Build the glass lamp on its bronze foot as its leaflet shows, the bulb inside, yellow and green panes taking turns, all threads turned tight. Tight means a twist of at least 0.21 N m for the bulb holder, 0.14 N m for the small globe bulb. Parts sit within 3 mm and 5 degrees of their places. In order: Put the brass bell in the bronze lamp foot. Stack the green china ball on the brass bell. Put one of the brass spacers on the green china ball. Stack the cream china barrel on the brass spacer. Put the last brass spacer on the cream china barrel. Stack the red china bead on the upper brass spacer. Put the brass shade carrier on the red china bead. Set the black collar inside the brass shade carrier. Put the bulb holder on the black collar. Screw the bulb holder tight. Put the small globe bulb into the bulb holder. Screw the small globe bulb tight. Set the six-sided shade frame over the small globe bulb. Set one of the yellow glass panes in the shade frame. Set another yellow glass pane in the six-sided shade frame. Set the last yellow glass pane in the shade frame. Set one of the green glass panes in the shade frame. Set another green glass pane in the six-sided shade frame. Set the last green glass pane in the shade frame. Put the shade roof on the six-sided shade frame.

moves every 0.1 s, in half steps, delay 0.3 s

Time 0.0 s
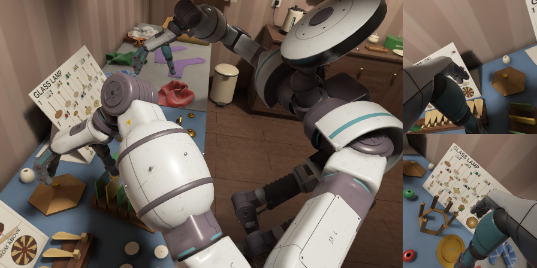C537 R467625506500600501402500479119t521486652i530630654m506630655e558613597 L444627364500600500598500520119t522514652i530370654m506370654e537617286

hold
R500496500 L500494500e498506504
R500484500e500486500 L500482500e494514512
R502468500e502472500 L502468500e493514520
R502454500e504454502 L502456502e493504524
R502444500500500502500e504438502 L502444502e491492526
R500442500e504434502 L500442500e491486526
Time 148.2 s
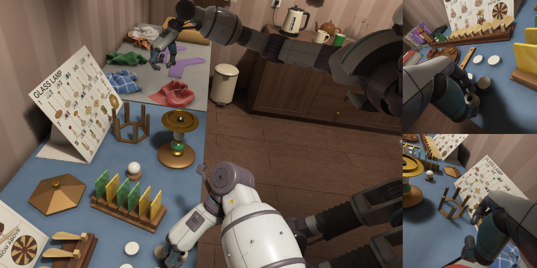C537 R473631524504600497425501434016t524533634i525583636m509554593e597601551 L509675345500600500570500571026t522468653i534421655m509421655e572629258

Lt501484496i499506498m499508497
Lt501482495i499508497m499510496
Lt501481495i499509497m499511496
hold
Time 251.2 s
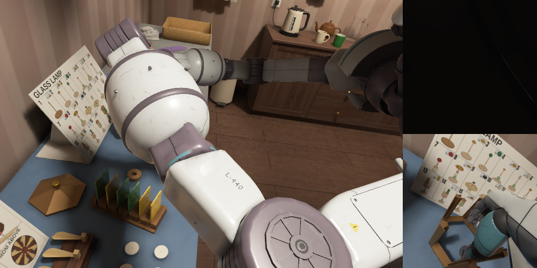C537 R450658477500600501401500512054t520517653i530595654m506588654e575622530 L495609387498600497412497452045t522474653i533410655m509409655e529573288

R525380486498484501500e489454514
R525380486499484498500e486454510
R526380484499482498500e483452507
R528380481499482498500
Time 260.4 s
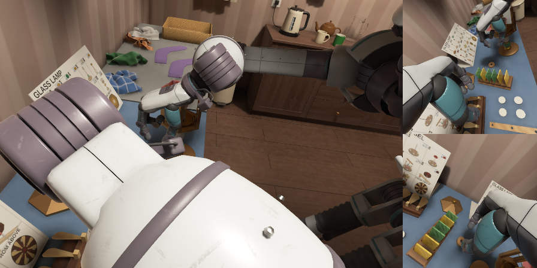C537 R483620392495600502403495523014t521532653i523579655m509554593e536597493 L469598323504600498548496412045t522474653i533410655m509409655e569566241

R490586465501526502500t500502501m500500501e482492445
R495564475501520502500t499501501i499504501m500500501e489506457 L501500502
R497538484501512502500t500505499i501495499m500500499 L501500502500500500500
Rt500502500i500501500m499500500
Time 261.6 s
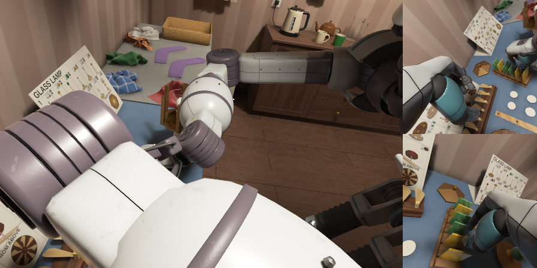C537 R479650378493600505416491553004t521540653i524575655m508554593e530599473 L464596313503600498567497426045t522474653i533410655m509409655e574564238

R500526500
R502526499
R501526502500500500500
hold
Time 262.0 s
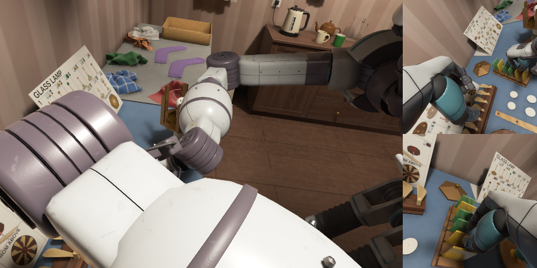C537 R479655378492600505415491552004t521540653i524575655m508554593e531601473 L464596313503600498567497426045t522474653i533410655m509409655e573564238

R489508505
hold
L487506506
hold
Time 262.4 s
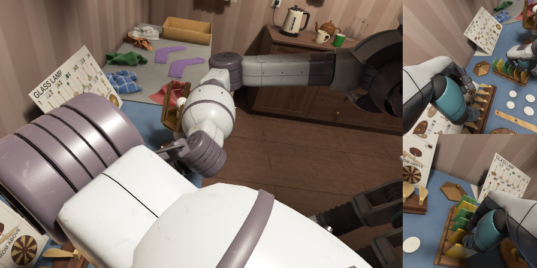C537 R480655376491599505415490552004t521540653i524575655m508554593e531602473 L466595312503600499567497426045t522474653i533410655m509409655e574564238

hold
R494504502500500500500
Re496482499
Re492470500
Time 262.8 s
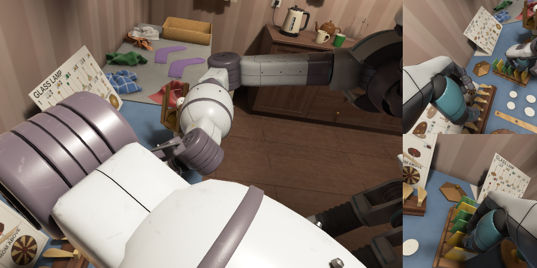C537 R479654377491600504415490552004t521540653i524575655m508554593e531602473 L465596313503600499567497426045t522474653i533410655m509409655e573564239

Re492466500
hold
hold
hold
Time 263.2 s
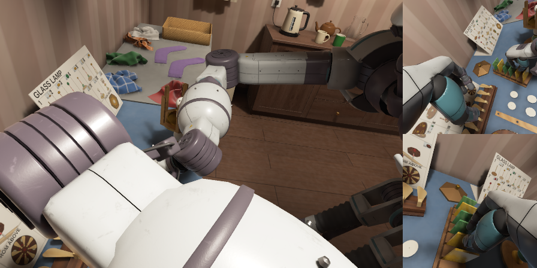C537 R478655377491600504415490552004t521540653i524575655m508554593e530599473 L464597314503600498567497426045t522474653i533410655m509409655e574565238

hold
R498490501
R500476500
R505470503499500498500
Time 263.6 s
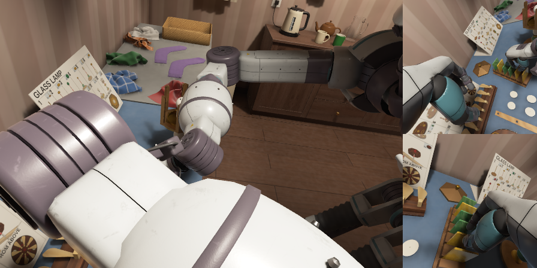C537 R478654377491599504415490552004t521540653i524575655m508554593e529597473 L465596313503600498567497426045t522474653i533410655m509409655e574564238

R507476504501502496500
R504486505
hold
hold
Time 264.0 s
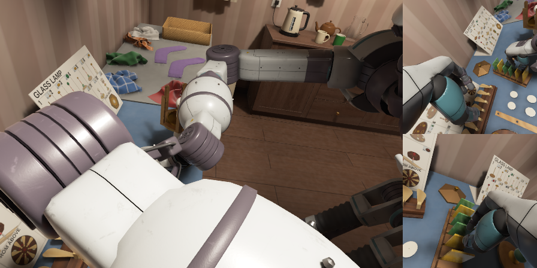C537 R479650377492600504415491552004t521540653i524575655m508554593e529596473 L464596313503600498567497426045t522474653i533410655m509409655e573564238

hold
hold
R502514499
R501526498 L500500500
R501534498501498502500e502512499
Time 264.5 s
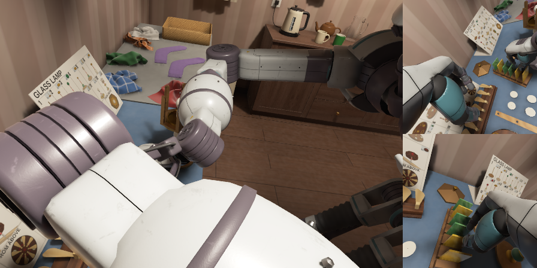C537 R479649378493600505416492553004t521540653i524575655m508554593e529595473 L464596313503600498567497426045t522474653i533410655m509409655e574564238

R499530498e502508501
R500528500e502510501
R500526500e502512501
hold
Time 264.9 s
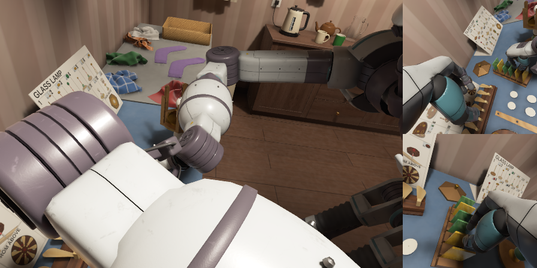C537 R479654378492600505415491552004t521540653i524575655m508554593e529597473 L464596313503600498567497426045t522474653i533410655m509409655e574564238

R500506500
hold
hold
hold
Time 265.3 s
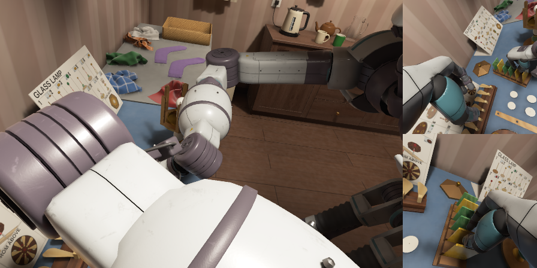C537 R479658378492600505415491552004t521540653i524575655m508554593e530599473 L464596313503600498567497426045t522474653i533410655m509409655e573565238

hold
Rt500504500i500497500
Rt500506500i500495500
Ri501495500
Rt500505500i501495500
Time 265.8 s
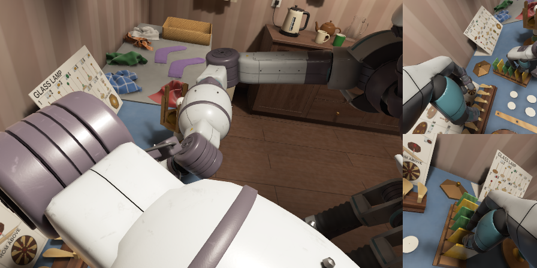C537 R479658378492600505415491552004t521541653i524575655m508554593e530599473 L464596313503600498567497426045t522474653i533410655m509409655e573565238

Rt500505500i501495500
Rt500505500i500495500
Rt500503499i500496499
Rt501507497i501491496m500500497
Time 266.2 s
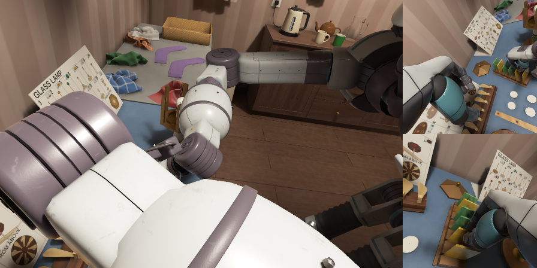C537 R479658378492600505415491552000t521547653i525570655m508554593e530599473 L464596313503600498567497426045t522474653i533410655m509409655e573565238

Rt502513495i503487494m500499496
Rt502514495m500500496
R500490500i502487495m500500496
R500472500m500500496
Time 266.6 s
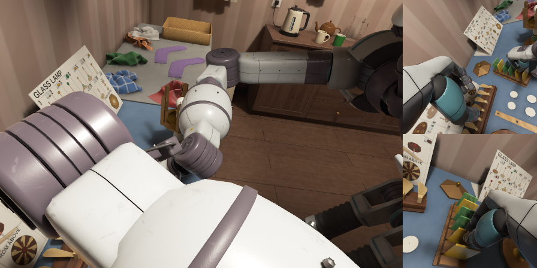C537 R479658378492600505415491552000t521548653i525567655m508554591e530599473 L464596313503600498567497426045t522474653i533410655m509409655e573565238

R501452502500498500500m500500496
R502440506500492500500i502486495m500500496e497466520
R504428513500482500500e501452537
R504410522500472500500m501500496e506440557
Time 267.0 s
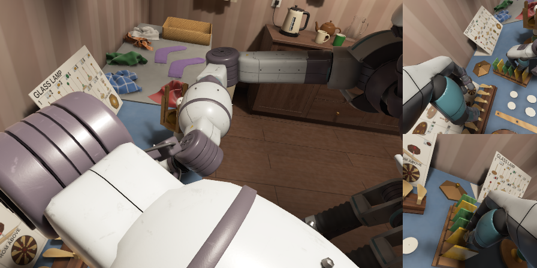C537 R479655378492600505415491552000t521549653i525568655m508554586e530598473 L464596313503600498567497426045t522474653i533410655m509409655e573565238

R506398527499464498500e512436567
R505392530499462498500m500501497e516436576
R507394529499460498500e521440571
R504392528498460501500e525440572
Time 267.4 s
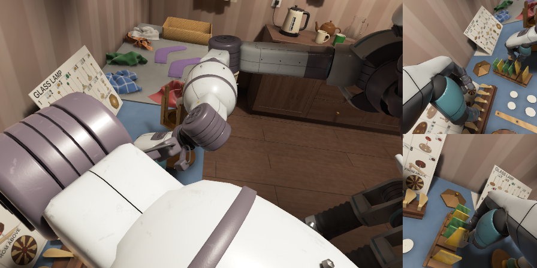C537 R480639381491600504409490540000t521549653i525568655m509554581e530589479 L464596313503600499567497426045t522474653i533410655m509409655e574564238

R505392530498460501500e529442569
R505396532499460498500e531452568
R506398534499460498500e534458565
R506404540498462499500e538464564
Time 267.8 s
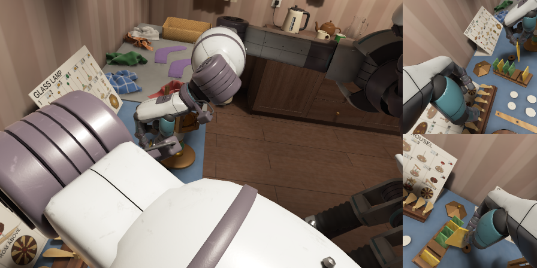C537 R481617386490600501401490513000t521549653i525568655m509555579e534576494 L464596313503600499567497426045t522474653i533410655m509409655e574564238

R508414548498462499500e543470569
R510426555498460499500e551476573
R511440564500460500500
R510450574498462501500
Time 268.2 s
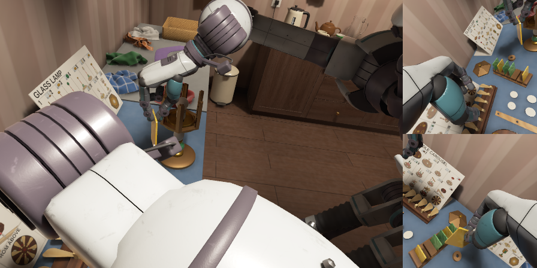C537 R482598393491600499401491486000t521549653i525568655m509555579e540567507 L464596313503600499567497426045t522474653i533410655m509409655e573565238

R514472588498462499500
R515484600498460499500
R517496608499460498500e586520587
R516500610499462498500e586518579
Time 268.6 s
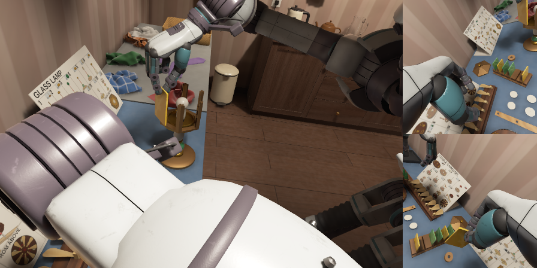C537 R485586406491600497409491460000t521549653i525568655m509555579e551564521 L464596313503600499567497426045t522474653i533410655m509409655e574564238

R514500596499468498500
R511498572499476498500
R506502542499484498500
R501502518
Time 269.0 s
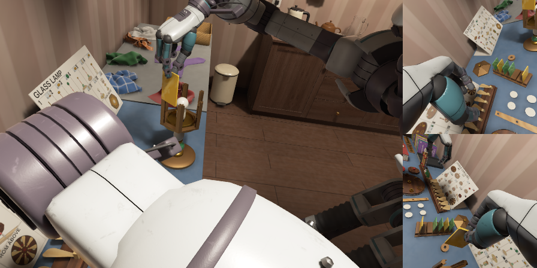C537 R488585427492600495423491437000t521549653i525568655m509555579e567568538 L464596314503600498567497426045t522474653i533410655m509409655e574565238

hold
hold
hold
R501512502499498498500
